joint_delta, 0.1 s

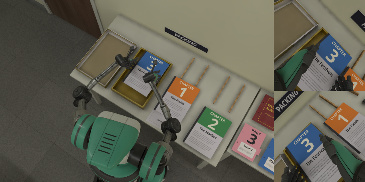R joints 62 3 -50 77 30 -89 140, 613 86 904, 31 71 -64, 27 -71 -66, 31, tips 56 104 74, 27 145 95, 4 154 101, -18 145 97, -40 124 84. L joints 62 37 -46 84 63 -80 102, 624 138 910, 5 -78 -63, -49 -57 66, 30, tips 56 -104 75, 27 -145 95, 5 -153 102, -18 -144 98, -40 -122 85. Torso joints 233. Base. Camera -105 -303 2639, 30 21 -93, 41 -91 -7

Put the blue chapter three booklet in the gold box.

R496499504502506517496485t500500500i500500500m502485514r501495506l500501500 L496495504498514507494485t500500500i500500500m501513512r501507507l500500500 B498506504
